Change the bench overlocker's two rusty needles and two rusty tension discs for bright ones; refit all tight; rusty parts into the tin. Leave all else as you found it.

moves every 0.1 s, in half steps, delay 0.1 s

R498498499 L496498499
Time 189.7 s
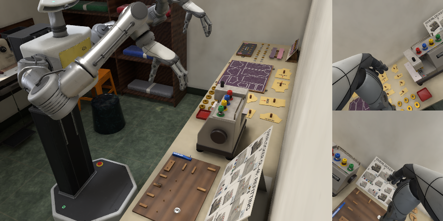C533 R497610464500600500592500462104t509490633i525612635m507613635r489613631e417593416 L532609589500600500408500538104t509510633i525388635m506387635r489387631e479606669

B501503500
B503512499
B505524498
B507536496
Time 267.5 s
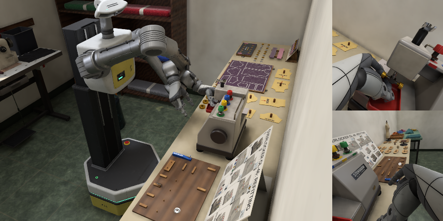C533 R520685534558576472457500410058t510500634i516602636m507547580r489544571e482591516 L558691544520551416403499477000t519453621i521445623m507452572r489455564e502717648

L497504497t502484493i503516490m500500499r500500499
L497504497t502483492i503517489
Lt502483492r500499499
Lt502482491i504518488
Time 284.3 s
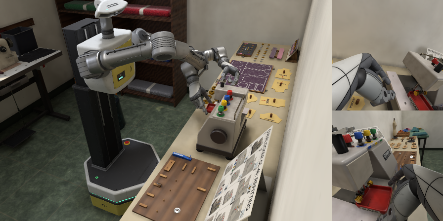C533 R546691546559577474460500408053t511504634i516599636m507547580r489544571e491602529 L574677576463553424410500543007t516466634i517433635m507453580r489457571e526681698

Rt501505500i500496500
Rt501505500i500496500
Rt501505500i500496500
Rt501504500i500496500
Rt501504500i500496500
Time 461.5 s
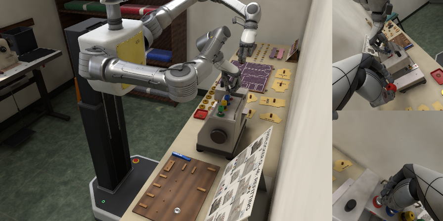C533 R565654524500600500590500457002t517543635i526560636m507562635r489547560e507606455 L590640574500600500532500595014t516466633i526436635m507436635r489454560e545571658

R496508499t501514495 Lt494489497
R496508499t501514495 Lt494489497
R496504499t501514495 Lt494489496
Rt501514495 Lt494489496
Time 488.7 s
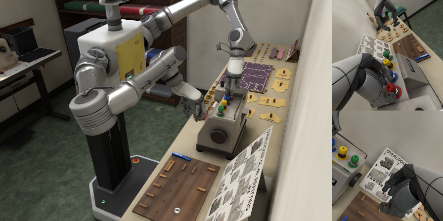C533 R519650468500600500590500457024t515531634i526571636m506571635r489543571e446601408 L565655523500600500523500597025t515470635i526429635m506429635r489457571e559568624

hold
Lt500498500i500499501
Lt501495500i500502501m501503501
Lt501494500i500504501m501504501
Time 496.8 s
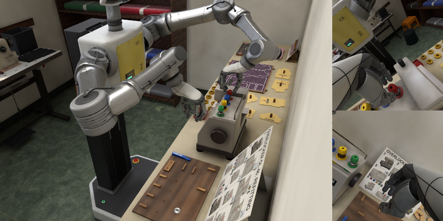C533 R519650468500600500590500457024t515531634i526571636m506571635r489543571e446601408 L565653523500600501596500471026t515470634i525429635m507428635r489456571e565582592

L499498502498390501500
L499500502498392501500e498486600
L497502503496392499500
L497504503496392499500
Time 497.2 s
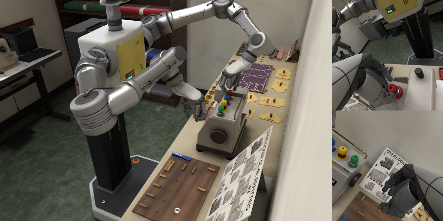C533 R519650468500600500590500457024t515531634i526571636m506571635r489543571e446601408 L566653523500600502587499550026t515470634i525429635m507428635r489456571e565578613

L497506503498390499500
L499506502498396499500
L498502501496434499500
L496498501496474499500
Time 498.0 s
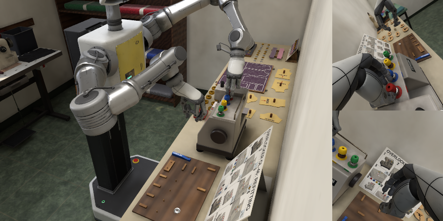C533 R519650468500600500590500457024t515531634i526571636m506571635r489543571e446601408 L566655523500600500523500597026t515470634i525429635m507428635r489456571e559569624

Lt501497500i500502500m500502500
Lt501495500i500504500m500504500
Lt501495500
Lt500500499i500504500m500504500
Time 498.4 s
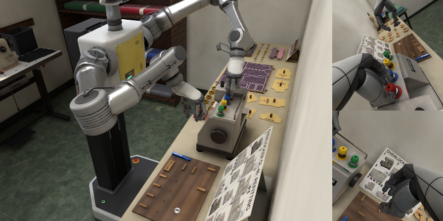C533 R519650468500600500590500457024t515531634i526571636m506571635r489543571e446601408 L566655523500600500523500597021t515468635i525431635m507431635r489456571e559569624

Lt500501499i500504500m500504500
Li500504500m500504500
Lt500501500i500505500m500504500
Li500499500m500505500
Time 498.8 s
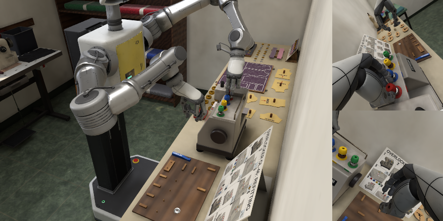C533 R519650468500600500590500457024t515531634i526571636m506571635r489543571e446601408 L566655523500600500523500597018t515469634i525435635m507435635r489456571e559569624

Lt500494499i500502499m500502499
Lt501486496i499506497m500504497r500500497
Lt501485497m499505497
Lt501490498i499505499m499505498r500500497
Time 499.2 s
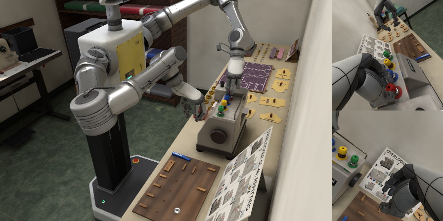C533 R519650468500600500590500457024t515531634i526571636m506571635r489543571e446601408 L566655523500600500523500597015t516467633i526436635m507436635r489456569e560569624

Lt500489497i499506498r500500497
Lt500489496m500506497r500500497
L498498501500520500500t501487497i499508498m500507497r500500497
L498498501500562500500t500487497r500499497e522546475
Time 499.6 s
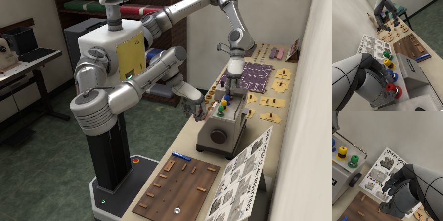C533 R519650468500600500590500457024t515531634i526571636m506571635r489543571e446601408 L566655523500600500529500596014t516467634i526436635m506437635r489456565e560570624

L499498502500596500500t501486497r500499497
L498498501500608500500t501485495i498509497m500508497r500499497
L498498501500608500500t501483494i498511496m500509496
L498500501502608499500t501482494i497511496r500499498
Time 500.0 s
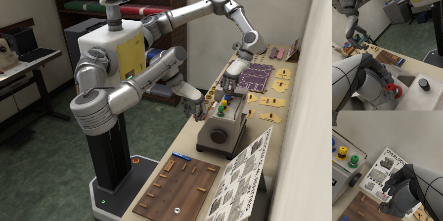C533 R519650468500600500590500457024t515531634i526571636m506571635r489543571e446601408 L566655523500600499587500550014t516466634i526436636m507437635r489455562e565581611

L498498501502608499500t501482494
L498498501502608499500t501483495r500499499e495512391
L498498501502608499500t501483495r499499499
L498498501501608498500t501483494
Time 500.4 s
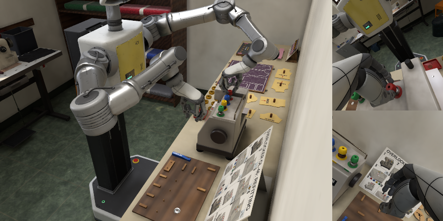C533 R519650468500600500590500457024t515531634i526571636m506571635r489543571e446601408 L565655523499600499596501471014t516466634i525436636m507437635r489454560e565584591

L498498501501608498500t501482494
L498498501501608498500t500482494e476478428
L498498499501610498500t500482494e468456436
L498498501501610496500t500483495i498512496e466444451
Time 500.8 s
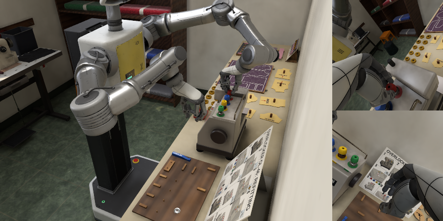C533 R519650468500600500590500457024t515531634i526571636m506571635r489543571e446601408 L565655523499600499545500411014t516466634i525436636m507437635r488454560e560579577

L498498501501608496500t500483495
L498498501499608498500t500483495
L500496500499608498500t500483495
L498498501499610498500t500483494e486456518
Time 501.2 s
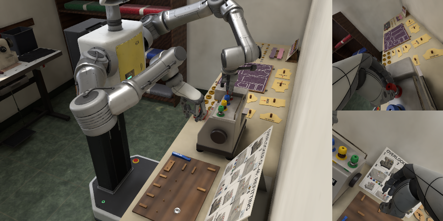C533 R519650468500600500590500457024t515531634i526571636m506571635r489543571e446601408 L566655524499600500467500406014t516466634i525436636m507437635r488454560e556569576

L498498499499610498500t500483494
L498498499499610498500t500483495m499508497
L498498501498608501500t500483495e511484570
L498498501498608501500t500483495
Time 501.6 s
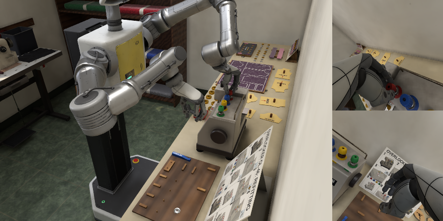C533 R519650468500600500590500457024t515531634i526571636m506571635r489543571e446601408 L566655523500600501409500459014t516466634i525436636m506437635r488454560e556562586

L498498501498610501500t499483494
L496498501498610501500t499482494
L496498501498610501500t499482494e507510610
L496498501498608501500t499483494
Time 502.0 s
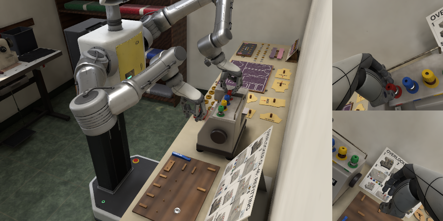C533 R519650468500600500590500457024t515531634i526571636m506571635r489543571e446601408 L566655523500600501408500539013t516466634i525436636m506437635r488454560e558562607

L496498501499602502500t499482494
L497498503499590502500t499482494e504528574
L497498503497578503500t499483494
L496498501496558501500t499483494
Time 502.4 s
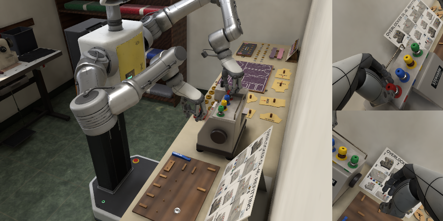C533 R519650468500600500590500457024t515531634i526571636m506571635r489543571e446601408 L566655523500600502454499589013t516466634i525436636m506437635r488454560e559567624

L498498501496528501500t499483494
Lt498482495
Lt498482495
Lt498482495
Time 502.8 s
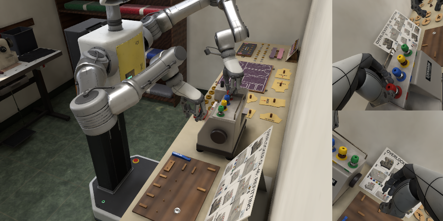C533 R519650468500600500590500457024t515531634i526571636m506571635r489543571e446601408 L566655523500600500465500594014t516467634i525436636m506438635r488454560e559570627

L497498503t499491497i499506498m500504498
Lt500500499i500499500m500500501
Lm500499500
Lt500501500i500499500
Lm500499499
Lt500501500i500499500m500499500
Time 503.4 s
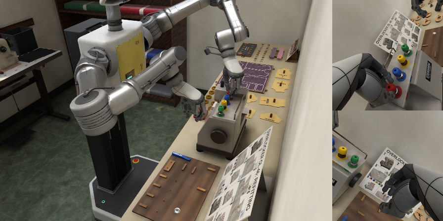C533 R519650468500600500590500457024t515531634i526571636m506571635r489543571e446601408 L566655523500600500465500594018t515469634i526434636m506435635r488454560e559570627

Lt499504500i500496500m500495500r500500501
Li500493499m500492500r500502505
Lt500503500i500495499r501503507
Lt500500501m501497500r501503507
L498498501500482500500t500498500r501501506
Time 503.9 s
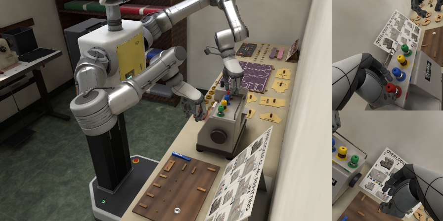C533 R519650468500600500590500457024t515531634i526571636m506571635r489543571e446601408 L565655523500600500465500594028t515472634i526428635m506428635r489457566e559570627

L496496501500454500500r500500504e495474468
L496490501502432499500t500499500r500500503e499476459
L498488501502416499500e500476440
L499486498499402498500r500500501e498472416
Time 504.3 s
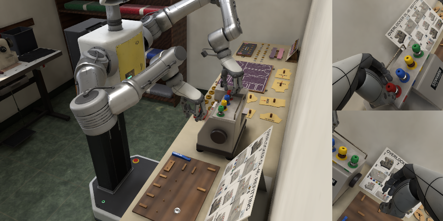C533 R519650468500600500590500457024t515531634i526571636m506571635r489543571e446601408 L565654524499600500427499568026t515471634i526428635m507428635r489457571e559565619

L499490498501394498500e496474395
L499492498501390498500e495484383
L498496501501390498500e494494386
L498498501501392498500
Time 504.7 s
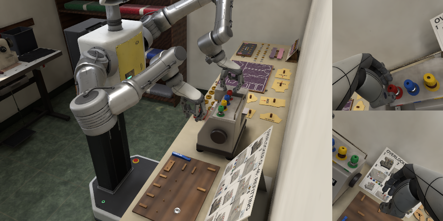C533 R519650468500600500590500457024t515531634i526571636m506571635r489543571e446601408 L566653523499600499400499495026t515471634i526428635m507428635r489457571e557561597

L499498502504392499500e487510400
L497498503502392499500
L497498503502390499500e495528427
L499500502502390501500
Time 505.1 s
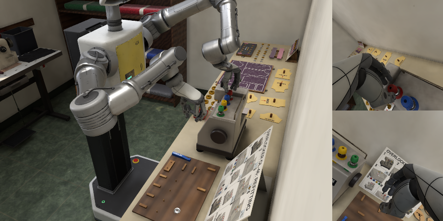C533 R519650468500600500590500457024t515531634i526571636m506571635r489543571e446601408 L565653523500600499435500424026t515471634i526428635m507428635r489457571e555564580

L499500502501390502500
L499500502500392500500
L499500502500392500500
L499500502500392500500
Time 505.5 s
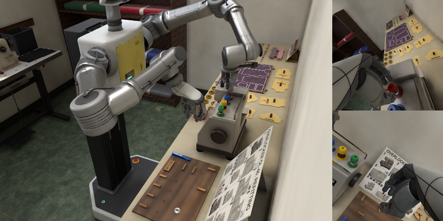C533 R519650468500600500590500457024t515531634i526571636m506571635r489543571e446601408 L565653523500600500511500401026t515471634i526428635m507428635r489457571e558573575

L499500504500392500500
L499500504498392501500
L499498504498392501500
L499498504499392502500
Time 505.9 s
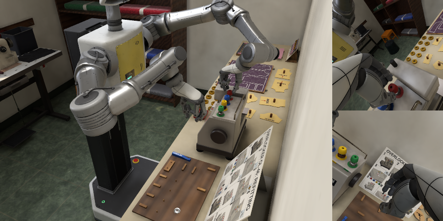C533 R519650468500600500590500457024t515531634i526571636m506571635r489543571e446601408 L565653523501600501579500439026t515471634i526428635m507428635r489457571e563581583

L499498504498392501500
L499500504498392501500e514504588
L499498504496390501500
L499498502496390501500
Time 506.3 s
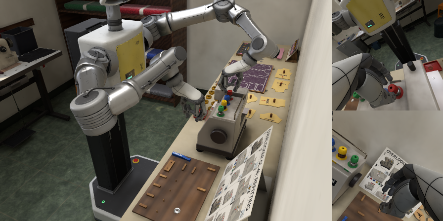C533 R519650468500600500590500457024t515531634i526571636m506571635r489543571e446601408 L565653523501600501599499516026t515471634i526428635m507428635r489457571e566581601

L499500502496392501500
L499504502498392499500e485472589
L499506502498392499500
L496506501496392499500
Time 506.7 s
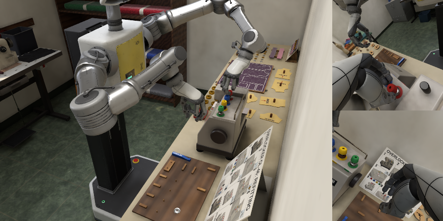C533 R519650468500600500590500457024t515531634i526571636m506571635r489543571e446601408 L566654523500600502557498582026t515471634i526428635m507428635r489457571e563575619

L497504503496420499500
L499500502496462499500
hold
hold
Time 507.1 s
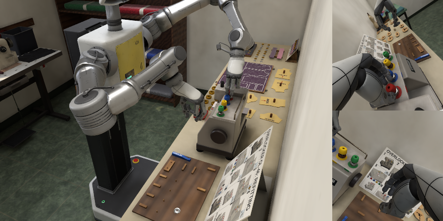C533 R519650468500600500590500457024t515531634i526571636m506571635r489543571e446601408 L565655523500600500523500597026t515471634i526428635m507429635r489457571e559569624

hold
hold
hold
L497498503
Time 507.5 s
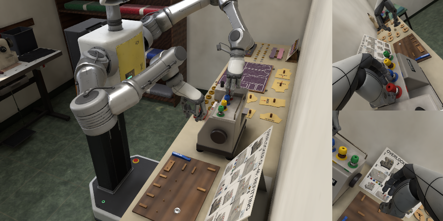C533 R519650468500600500590500457024t515531634i526571636m506571635r489543571e446601408 L566655523500600500523500597026t515471634i526428635m507429635r489457571e559569624

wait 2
Lt500499500i500499500
Lt501496500i500502500m500504500
Lt501495500i500503500m500505500
Lt501495500m500505500
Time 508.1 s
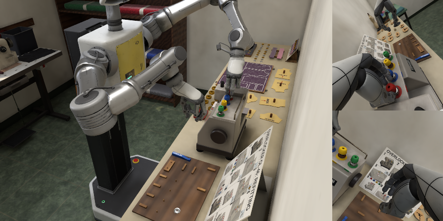C533 R519650468500600500590500457024t515531634i526571636m506571635r489543571e446601408 L565655523500600500523500597022t515468634i526429635m507431635r489457571e559569624

Lt500501500i500504501m500505500
Lt500501500m500505500
Li500504500m500501500
Li500507499
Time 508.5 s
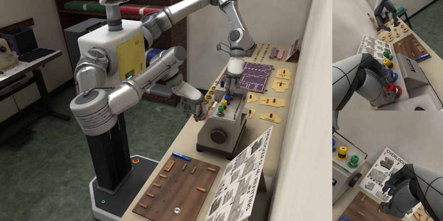C533 R519650468500600500590500457024t515531634i526571636m506571635r489543571e446601408 L565655523500600500523501597019t515469635i526433636m507435636r489457571e559569624

Lm500499499
Li500503500
Lt501487496i499504498m499507497r500500499
Lt502477492i498509496m499512495r500500497
Lt503474491i497512495m499513495
